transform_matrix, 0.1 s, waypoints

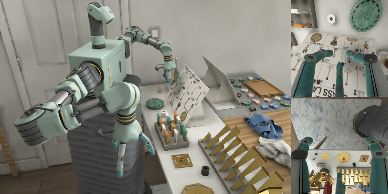R 336 -451 372, 0 0 -100, 0 100 0, 142, tips 0 -82 147, 71 41 147, -71 41 147. L 291 479 218, 21 -10 -97, -88 41 -23, 40, tips 0 28 146, 24 -14 146, -24 -14 147. Base. Camera 603 -1059 969, -27 83 -49, 95 30 -3
right matrix: -1.000 0.003 0.002 0.336 0.003 1.000 0.001 -0.451 -0.002 0.001 -1.000 0.372; gripper: 0.142; thumb: 0.000 -0.082 0.147; index: 0.071 0.041 0.147; middle: -0.071 0.041 0.147
left matrix: -0.423 -0.882 0.207 0.291 -0.906 0.412 -0.096 0.479 0.000 -0.228 -0.974 0.218; gripper: 0.040; thumb: 0.000 0.028 0.146; index: 0.024 -0.014 0.146; middle: -0.024 -0.014 0.147
base: 0.000 0.000 0.000

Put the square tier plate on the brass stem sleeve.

right matrix: -1.000 0.002 -0.002 0.336 0.002 1.000 0.000 -0.450 0.002 0.000 -1.000 0.372
left matrix: -0.588 -0.795 0.148 0.322 -0.809 0.578 -0.111 0.415 0.003 -0.185 -0.983 0.218; gripper: 0.039; index: 0.024 -0.013 0.147; middle: -0.024 -0.013 0.147
base: 0.000 0.000 -0.001
